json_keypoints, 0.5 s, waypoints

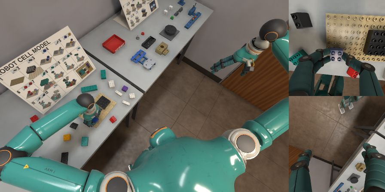R 334 -383 344, 1 0 -100, 40 92 0, 126, tips 0 -75 146, 12 74 147, -12 74 147. L 389 279 40, -2 1 -100, 62 -78 -2, 25, tips 0 20 145, 12 -22 146, -12 -22 146. Base. Camera 96 189 875, 38 -24 -89, -32 -94 12
{"right": {"points": [332.6, -382.9, 463.9, 304.2, -449.8, 343.7, 363.0, -316.0, 344.1], "thumb": [0.0, -74.9, 145.6], "index": [11.5, 73.6, 146.7], "middle": [-11.5, 73.6, 146.7]}, "left": {"points": [390.8, 277.2, 160.2, 402.8, 261.4, 39.8, 374.8, 296.4, 40.7], "thumb": [0.0, 19.9, 144.7], "index": [11.5, -22.0, 146.3], "middle": [-11.5, -22.1, 146.2]}, "base": [0.0, 0.0, 0.000]}

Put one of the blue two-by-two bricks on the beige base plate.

{"right": {"points": [332.4, -383.0, 463.9, 304.0, -449.9, 343.7, 362.8, -316.1, 344.2]}, "left": {"points": [392.8, 277.0, 150.9, 400.1, 267.7, 30.6, 381.2, 291.3, 31.4], "thumb": [0.0, -11.1, 128.6], "index": [11.5, 4.9, 135.3], "middle": [-11.5, 4.9, 135.2]}}
